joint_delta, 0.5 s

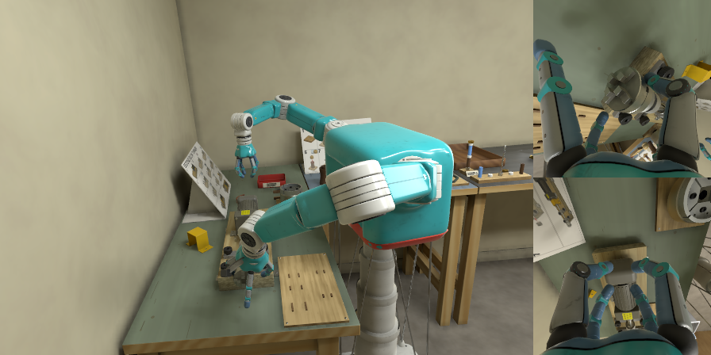R joints 95 84 -82 114 -72 87 110, 406 -335 200, -1 0 -100, -49 87 1, 38, tips 0 -26 123, 26 0 123, 0 26 123, -26 0 123. L joints 98 64 -111 108 -62 32 32, 469 171 81, 12 -49 -86, 97 -13 21, 72, tips 0 47 123, 95 0 110, 0 -39 123, -97 0 108. Torso joints 459. Base. Camera 501 958 634, -12 -93 -33, -98 16 -8

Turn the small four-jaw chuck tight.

R501500500499501501499499t500500500i500500500m500500500r500500500 L480456524406560536433493t500493499i502500498m500499500r500500500 T499 B500500500
